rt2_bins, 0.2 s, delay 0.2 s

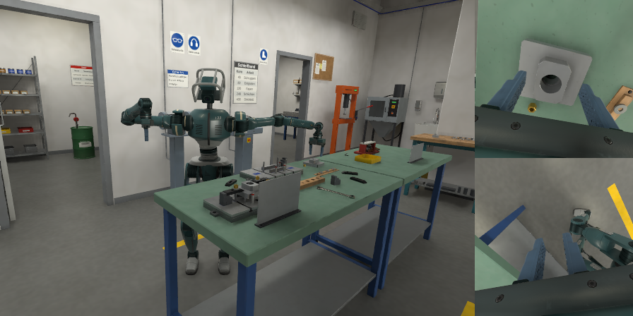R 317 -361 223, 0 0 -100, -97 -24 0, 26. L 7 792 82, 1 -1 -100, 71 70 0, 76. Base. Camera 1966 80 502, -97 6 -23, 6 100 3

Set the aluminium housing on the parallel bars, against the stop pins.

0 128 128 128 128 128 128 194 128 128 127 128 128 128 79 128 128 128
